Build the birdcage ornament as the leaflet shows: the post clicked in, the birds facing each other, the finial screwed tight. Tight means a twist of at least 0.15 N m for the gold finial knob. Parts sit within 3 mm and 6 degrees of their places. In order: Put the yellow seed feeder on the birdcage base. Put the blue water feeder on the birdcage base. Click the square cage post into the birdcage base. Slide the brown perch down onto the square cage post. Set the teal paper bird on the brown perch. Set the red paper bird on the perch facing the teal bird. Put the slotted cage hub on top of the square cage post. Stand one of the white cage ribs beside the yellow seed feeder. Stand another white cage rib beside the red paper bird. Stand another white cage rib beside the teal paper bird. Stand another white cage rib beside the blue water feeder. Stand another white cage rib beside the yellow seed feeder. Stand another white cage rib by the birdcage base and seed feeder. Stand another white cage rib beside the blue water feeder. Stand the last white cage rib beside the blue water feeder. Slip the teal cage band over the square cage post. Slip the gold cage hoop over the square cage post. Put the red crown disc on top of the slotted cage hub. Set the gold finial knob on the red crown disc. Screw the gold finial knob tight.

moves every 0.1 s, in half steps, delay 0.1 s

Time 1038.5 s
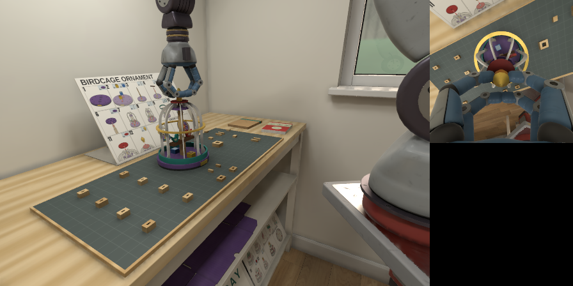C519 R478523422500600499581501558019t519483631i518518631m482506627r482495627e544419368

Ri500499500
Rt500500499i500500499m500501499r500499499
Rt500498499i500501499m500502499r500498499
Rt500494500i500504499m500507501r500493501
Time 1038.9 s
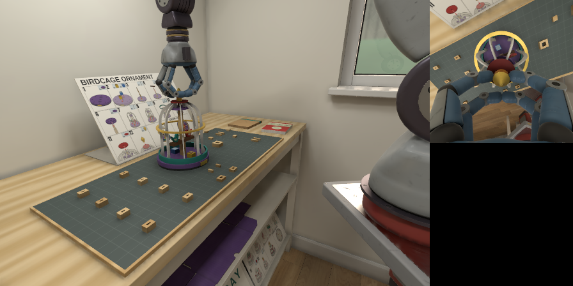C519 R478523422500600499582501558023t519481631i518520631m482508627r482493627e544419368

Rt500490500i500508499m500514503r500485503
Rt499494500i500509499m500514503r500485503
Rt499498500i500504500r500488503
Rt499502500i500499501m500506502
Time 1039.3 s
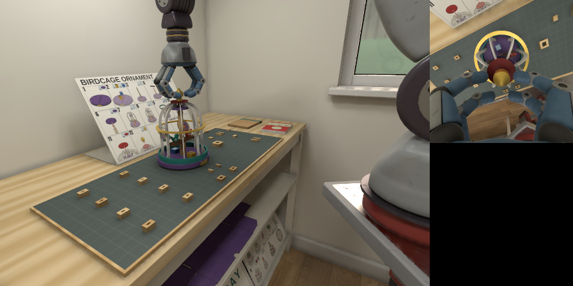C519 R478523422500600499582501558039t519472631i518527630m482521629r482480629e544419368

Ri500497500m500503501
hold
Rt500501500i500499500
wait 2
R500492500t500498500i500502500m500503500r500497500
R502480501i500501500m500502500r500498500
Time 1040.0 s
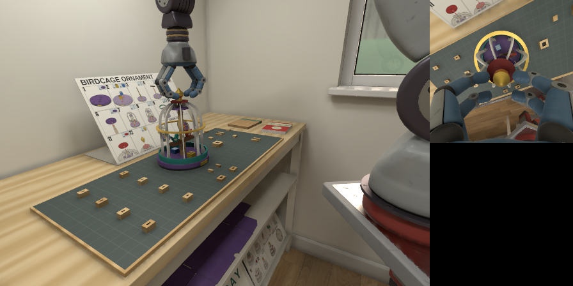C519 R478523422500600499582501558034t518475631i518525631m482525631r482476631e544419368

R508466496t500495500i500505500m500505500r500495500
R516456488t500499500i500501500m500501500r500499500
R535450475t500497500i500504500m500504500r500496500
R553448464t500495503i500506503m500506503r500494503
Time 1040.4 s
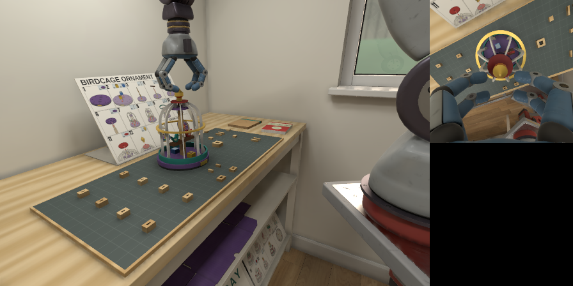C519 R479517421500600499582501558041t518471631i518528631m482528631r482472631e547417366

R569450453t500491508i500509508m500509508r500490508
R578456445t500493506i500508507m500508507
R580460445
R572464451
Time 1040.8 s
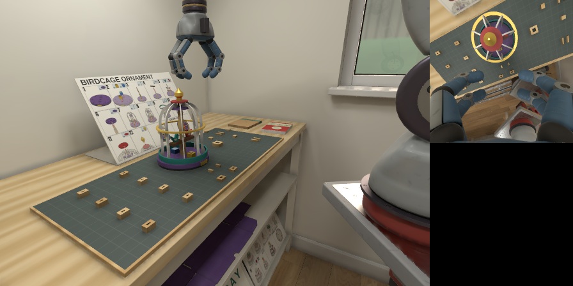C519 R492507412499600500582501558057t518463637i518537637m482537637r482463637e560409355

R551474464
R532482477
R516492490
Rt500499501
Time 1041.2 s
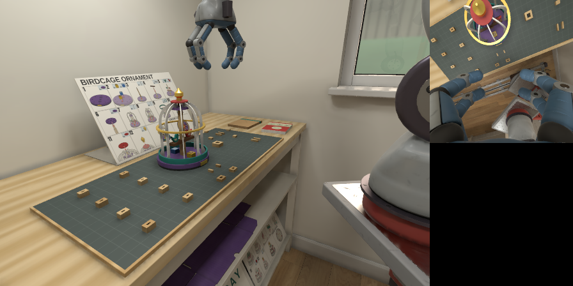C519 R504501404499600500582501558059t518463638i518538638m482538638r482462639e571406346

R500502500
hold
hold
hold
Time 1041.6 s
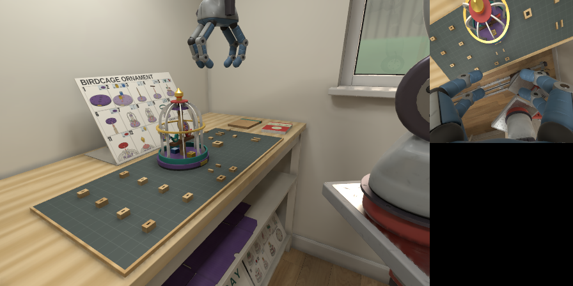C519 R505501404500600499582501558060t518462638i518538638m482538638r482462639e572406345

hold
hold
hold
hold
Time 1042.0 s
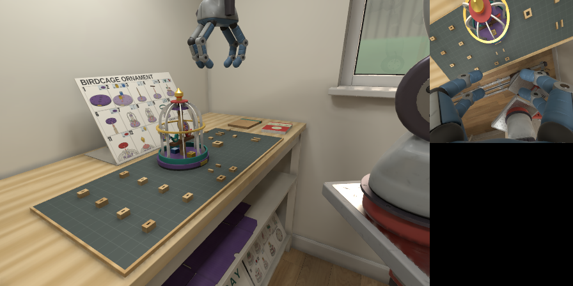C519 R505501404500600499582501558060t518462638i518538638m482538638r482462639e572406345

hold
hold
hold
hold
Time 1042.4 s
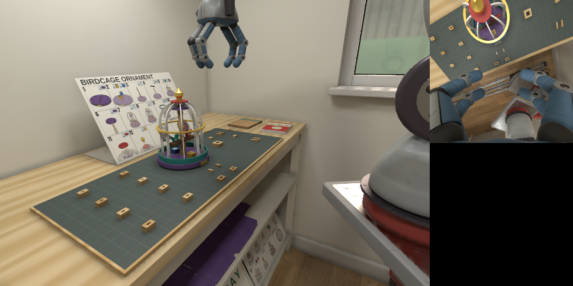C519 R505501404500600499582501558060t518462638i518538638m482538638r482462639e572406345

done
